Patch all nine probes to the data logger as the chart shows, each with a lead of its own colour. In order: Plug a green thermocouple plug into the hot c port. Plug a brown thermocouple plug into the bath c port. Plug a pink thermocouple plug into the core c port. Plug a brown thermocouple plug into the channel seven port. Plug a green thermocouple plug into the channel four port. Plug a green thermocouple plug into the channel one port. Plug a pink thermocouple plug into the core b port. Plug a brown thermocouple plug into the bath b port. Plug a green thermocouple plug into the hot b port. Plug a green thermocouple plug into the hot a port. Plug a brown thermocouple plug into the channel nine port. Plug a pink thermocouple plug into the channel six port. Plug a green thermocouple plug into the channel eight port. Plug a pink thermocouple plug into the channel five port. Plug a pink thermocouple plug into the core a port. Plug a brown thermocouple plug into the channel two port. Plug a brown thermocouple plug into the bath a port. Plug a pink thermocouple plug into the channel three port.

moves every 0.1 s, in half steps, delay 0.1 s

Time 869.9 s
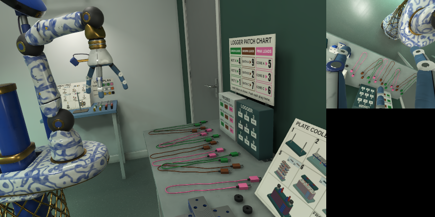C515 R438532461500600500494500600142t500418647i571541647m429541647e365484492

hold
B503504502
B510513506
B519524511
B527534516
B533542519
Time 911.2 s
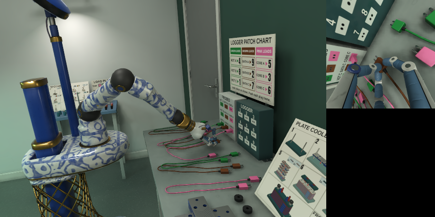C515 R556621526576563515438578488011t500494640i518503644m483503644e454529487

R592484490m529493482
R570494496500504498500t500504498
R544502501i471493482
R520506500
R508502500500500498500i470494482
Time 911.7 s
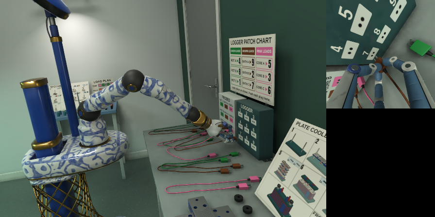C515 R572620525577562513439578490011t500494640i518504644m483503644e462532496

Rm530493482
hold
Rm530493481
hold
Rt500503498
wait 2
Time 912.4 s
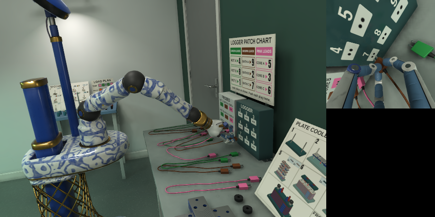C515 R572620525578562513439579490011t500494639i517504644m483503644e462533496

R506498502498502500500m531494481
R510498504496504500500t500503499
R514498504
R514498502m531493480
R514498502i470494481
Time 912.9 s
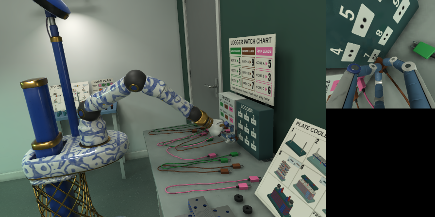C515 R574620525578562511439579489011t500494640i518504644m483503644e464532499

R516500502498500498500t500502499
R520500504i469493481
R522502503
R522500503500500500500t500501500i470493482m530494481
R524502505
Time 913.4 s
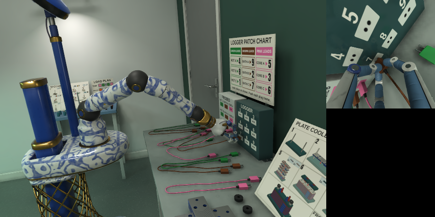C515 R577620526578562510439579489011t500495639i517505644m483504644e466533502

R520502504
Rt500505497i474489484m527489484
hold
hold
R510502502t500502498i486494493m515494493
R508502502t500500501i499500500m501500500
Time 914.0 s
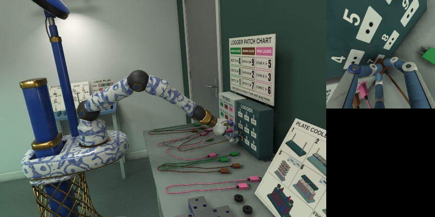C515 R578620526578562511439578489011t500496639i517506644m483505644e467533504

R504502502t500499500i500501500m500501500
R500504500t500498501i501501500m499501500
R494504500t500496501m499501500
R490502498t500496501i501502500m498502500
R490500498t500485504i505506501m494506501
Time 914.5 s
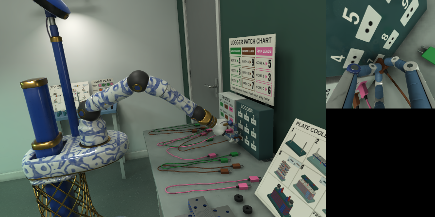C515 R578620526578562510439579489016t500493639i520507644m480506644e466533502

R488498498t500479506i507508502m494507502
R482490496t500484506i505506502m496506502
R474480493i501503501m499503501
R464474485t500498501e472466485
R457476471502502502500t500499500m501501500e465466477
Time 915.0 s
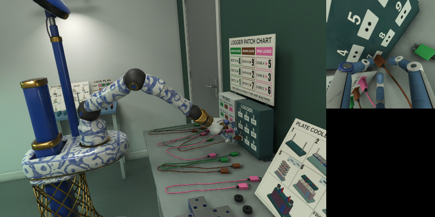C515 R573617525578561510440579489040t500474646i525514646m475513646e463531499

R455492451t500499500e463480461
R456508433502502504500e463494449
R456518425502504506500e463502445
R458516431e465506449
R469512447502502502500e473504463
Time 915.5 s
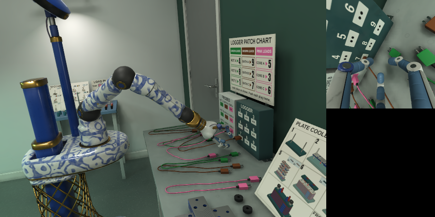C515 R560618508577564509437577492040t500473646i525514646m476514646e452527486

R481508464e483504478
R492504482500502502500e492502490
R496502494
hold
hold
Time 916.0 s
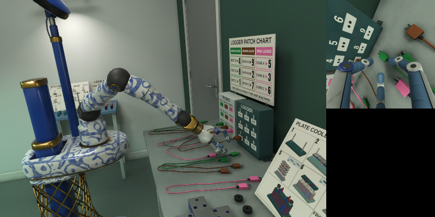C515 R557619503576564508436577493040t500473646i525514646m476514646e449527482

hold
R514508500500498504500
R530516501498496508500
R542524503498496512500
R544524503498496514500
R534524503498496510500
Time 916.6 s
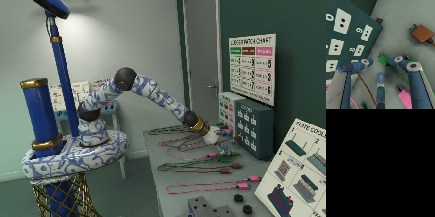C515 R565624503570570511430571491040t500473646i525514646m476514646e458528493

R520524504
R508524500498500502500
R504520500
R502512500
hold
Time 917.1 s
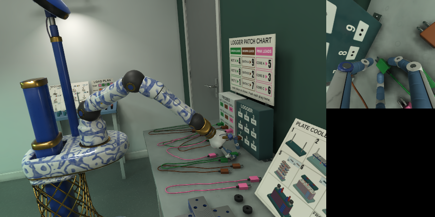C515 R567629504569572511429569489038t500473646i524513646m476513646e462532496

R502504500
Ri500502501m500502501
Rt500502500i499501501m502501501
Rt500507501i494498501m507498501
R502506500t500511501i490496501m510496501
Rt500512500i489496500m511495500
Rt500506500i493498500m503500500
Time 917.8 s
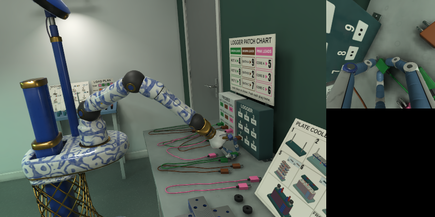C515 R568629504569572510429569489023t500483647i519508647m482508648e462532496

Rt500501499i496500499m504500499
Rt500505497i489496495m512496495
Rt500513493i479491488m522490488
Rt500521488i470486479m531485479
Ri469487479m532486478
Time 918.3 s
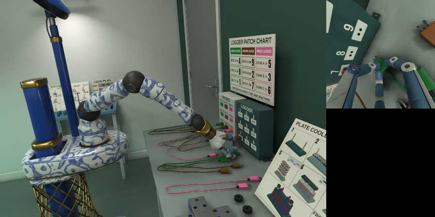C515 R568630504569572510429569489013t500493642i518505646m483504646e463533496

Rt500511493i469488479
Rt500509494m532489478
Ri468489479
R500502500t500508495
hold
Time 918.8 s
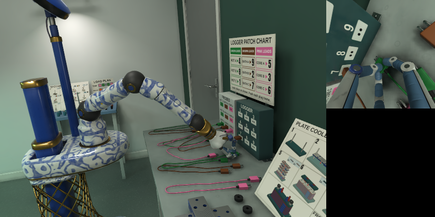C515 R568630504569572510429569489010t500496640i518504646m483503646e463533496

R500500500
R500496500
R498482500
R496466504i468490479m533490478
R498450520500500498500
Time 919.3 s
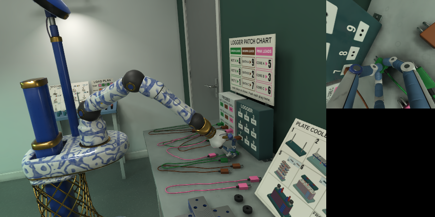C515 R568627504569572510429570489010t500496640i518504646m483503646e462532496

R501442540502500496500t500507496i467490479
R503434558502498492500m533490477
R504430566502498492500i467490478
R506430566502498492500
R510438562502498492500i467491478m534491477
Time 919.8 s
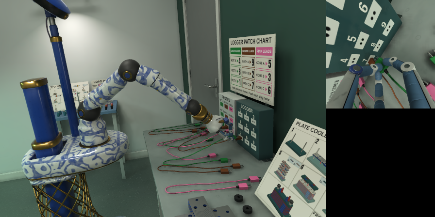C515 R568611517573568512433574489010t500496640i517504646m483503646e458521502

R515464544
R521488526500500498500
R518498512
R508500504i466491478
Rt500506497
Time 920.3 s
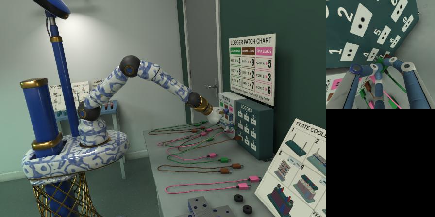C515 R572604525575565512435576489010t500496640i517504646m483504646e459517511

hold
hold
R508498500498498498500
R514494502
R516496502t500505497m535491476
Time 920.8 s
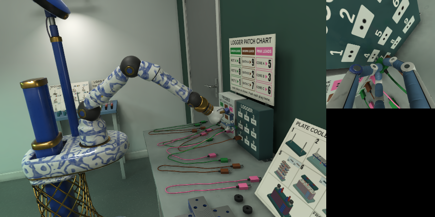C515 R573604525575565513436576488010t500496641i517504646m483504646e459517511

R514498502
R514500502
R518498502i466492478m534492477
R520500504t500504498
R522502503
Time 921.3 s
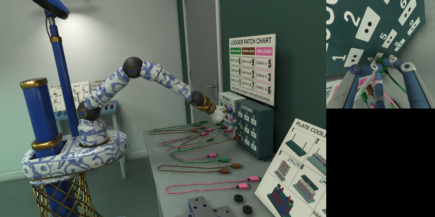C515 R577604526575565513436576488010t500497640i517506646m483505646e462519515

R522500503t500503499
R526502503t500502500
hold
Rt500507495i470486480m531486479
hold
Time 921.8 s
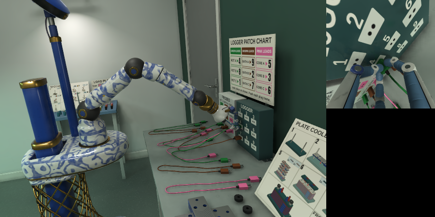C515 R579603526575565513436576488009t500499640i517507646m483507646e464521517

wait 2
R512504502t500503498i484492492m517492492
R510504500t500500501i499500500m501500500
R506502500t500499500i500501500m500501500
R502504500t500498500i501501500m499501500
R494504498t500496501i501501500m499501500
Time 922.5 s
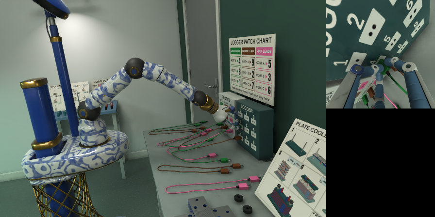C515 R579603526575565512436576488012t500499639i519508646m481507646e463520516

R492502498t500496501i501501500m498502500
R490500498t500482505i507506500m494506500
R488498498t500475506i507507500m493508500
R478486497t500480505i505506500m496505500
R464474497i501502500m500502500
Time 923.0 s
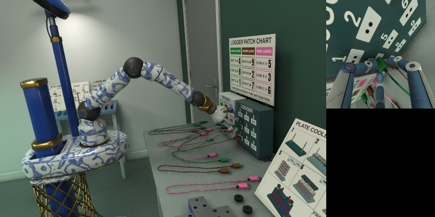C515 R576603526575565512436576488040t500475645i526514646m474514647e461518513

R446476511500498500500t500498501i499500500
R433492528
R425516546500496500500
R421538558502496500500e479496462
R419550562502496500500t500499500e491508468
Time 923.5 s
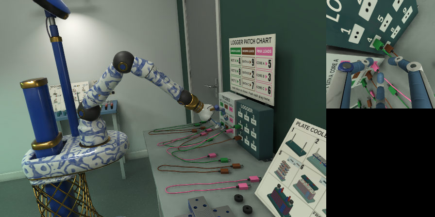C515 R558604534575564514437576487040t500473646i525514646m476514646e452512505

R422554566502496500500e501516472
R421554562502496502500e507522476
R427552558502496502500e514524484
R443542545500496500500
R463528533500496500500
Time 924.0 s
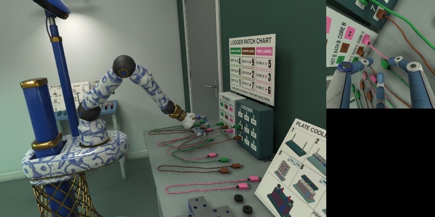C515 R539617549575564516438577486040t500472646i525514646m476514646e454517500

R478514517
R492506506
R498502502
hold
hold
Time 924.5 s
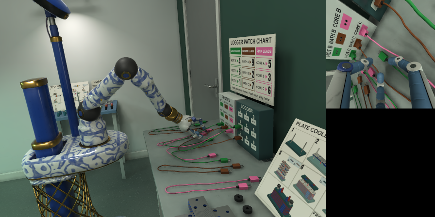C515 R537619552575564517437577485040t500472646i525514646m476514646e455518500

R518500506498498504500
R538504513498496508500
R548516519496496512500
R546528517496496514500
R534532507498496510500
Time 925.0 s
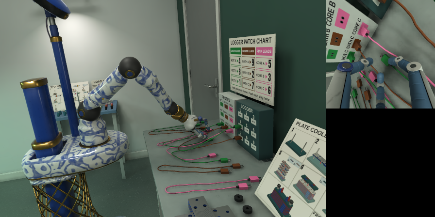C515 R544622555570569518433572482040t500472646i525514646m476514646e458518506

R518532496
R506528492
R502526496
R500516500498500500500
hold
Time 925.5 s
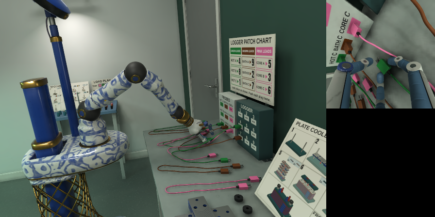C515 R548629554567572519431570481038t500472646i524512646m476511646e464524509

Ri500503501m500503501
Rm499504501
Rt500502500i498502501m502502501
Rt500508500i493499501m507499501
R500506500t500511501i490497501m510497501
Rt500511500i489496500m511496500
Rt500502499i496500499m504500499
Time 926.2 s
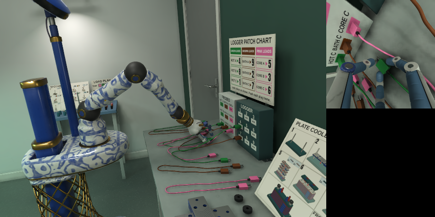C515 R548630554567572518431569481025t500480647i519508647m481508647e464524509

R502504502t500510495i484494493m516494493
Rt500517491i473488485m527488485
Rt500523488i466485478m533484478
R500496500t500515491
R498480500t500511493
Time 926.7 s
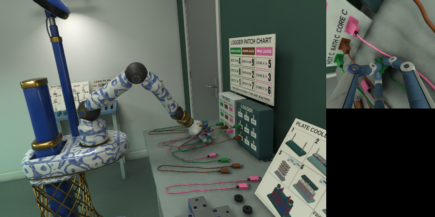C515 R548630554567572518431569481011t500494641i518503646m483503646e464525509

R496462498i467488478m533488478
R494444500502502500500
R498432494502504498500
R517428474502504496500
R539428447500504496500
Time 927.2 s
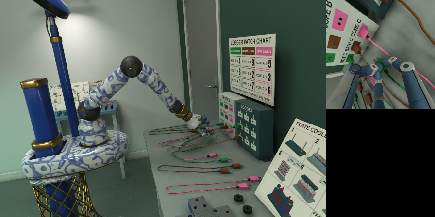C515 R547619554568571518431570482010t500496640i517503646m483503646e458516511

R552430433500506496500
R554430433502506494500
R554432433502506494500
R554432431500506494500
R552434437500506494500
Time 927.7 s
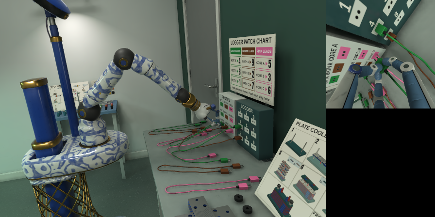C515 R561599536572568515434574487010t500496640i517503646m483503646e452507516

R549442443500506494500
R543464463500504496500
R538488485
R524500497
hold
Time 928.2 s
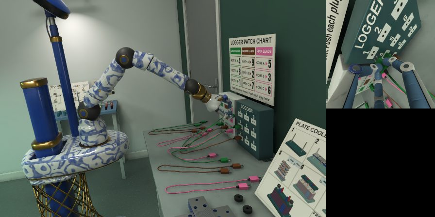C515 R573589526574566513435575489010t500496640i517503646m483503646e455509522

R500500498500502498500
R500500500
hold
hold
R504496498498500500500
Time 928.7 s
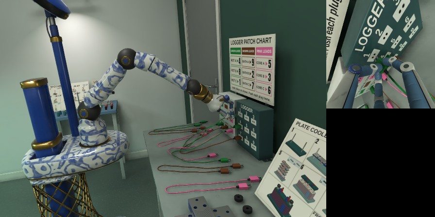C515 R573589526575565512436576489010t500496640i517503646m483503646e455509521

R510494498496500500500
R514496502
R514498504
R514500502
R516500502
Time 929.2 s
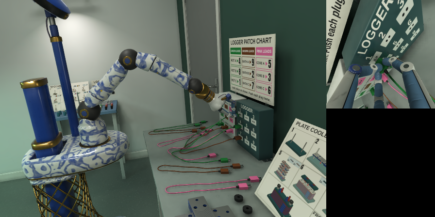C515 R575588526575565511436576488010t500496640i517503646m483503646e457510524

R520502504
R522502503
R522502503t500508496i468487478
R524502503
R518502504
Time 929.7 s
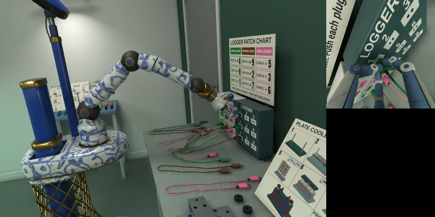C515 R579588526575566511435575488009t500498639i517504646m483504646e459513526

Rt500507496
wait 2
R512504502t500503498i482492491m518492491
R510504502t500500501i499500500m501500500
R506504500t500499500i501500500m499500500
R500504500t500498500i501500500m499501500
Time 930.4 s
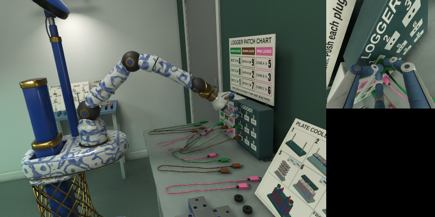C515 R579588526575566511435575488010t500499639i518506647m482505647e459513527

R494504500t500497500i501501499m499501499
R492504498t500496501i501502500m499502500
R490502498t500484505i506507500m494507500
R488498498t500476506i507509500m494507500
R478486497t500477506i504506500m496506500
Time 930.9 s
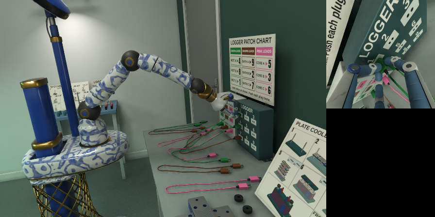C515 R577589526575565511436576488024t500488642i522510647m478509647e458511525

R466474499t500489503i501503500
R450476513500498500500m500502500
R441490535502496500500i499500500
R439516555502494500500
R438540570502494502500
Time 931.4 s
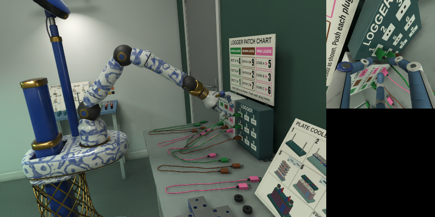C515 R566585531575565513437576487041t500472646i525514646m475514647e448503521

R440556573500492502500e493508452
R440562573500492500500e505520450
R442562573502492500500e515526456
R444560573502492500500
R444562573502492500500
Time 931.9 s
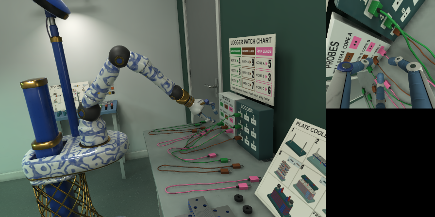C515 R550600550574565518437576483040t500472646i524514646m475514647e450508510

R444564571502492500500
R444562571502494500500
R446558567502494500500
R457546551
R471532535500496502500
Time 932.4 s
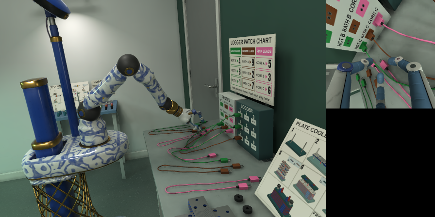C515 R537615567574564522439577481040t500472646i524514646m475514647e458516508

R486516518
R494506506500498500500
hold
hold
hold
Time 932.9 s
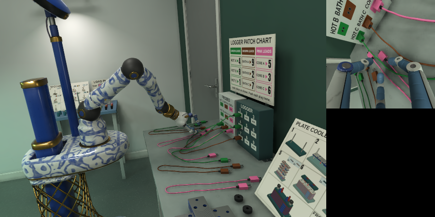C515 R533619572573564524439577480040t500472646i524514646m475514647e461520509

R510506490498502506500
R518514482496504512500
R524522489496504514500
R526528499496504512500
R530520515496502508500
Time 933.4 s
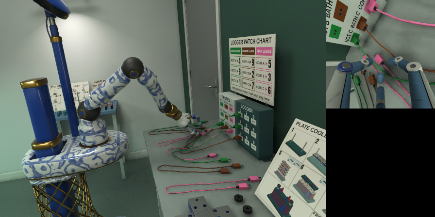C515 R537623570568570521433571480040t500472646i524514646m475514647e462520513

R533510527
R529508529
R523514523
R512518514
R504520506
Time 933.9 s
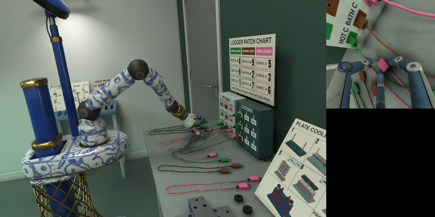C515 R543627575566572519431569480040t500472646i524514646m476514647e466523520

R500512500
hold
R504506500
Rm499504502
Rt500502501i498500501m501502502
Rt500507500i493497500m506499501
